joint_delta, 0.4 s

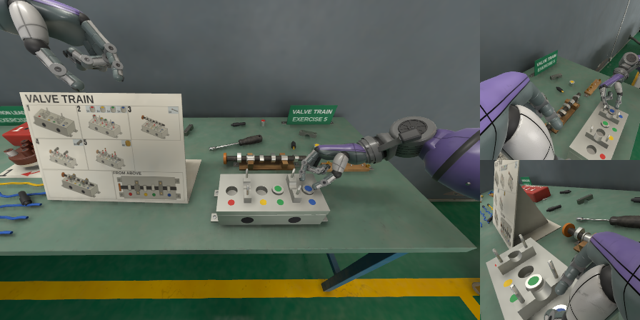R joints 99 69 -76 97 138 -61 -13, 453 -179 99, -50 58 -65, 76 65 -1, 9, tips 16 30 123, 16 66 124, 6 44 68, -10 41 61. L joints 106 52 -26 86 115 -104 19, 461 224 341, -41 -49 -77, -77 64 0, 25, tips 15 -19 125, 15 -75 125, 6 -43 74, -10 -40 66. Torso joints 368. Base. Head 0 42. Camera 188 0 413, 74 0 -67, 0 -100 0

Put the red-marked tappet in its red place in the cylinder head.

R568427478430496479538515t499489502i499508501m500500505r500500505 L501501501503501500503499t500500500i500500500m500500500r500500500 B500500500 E500500
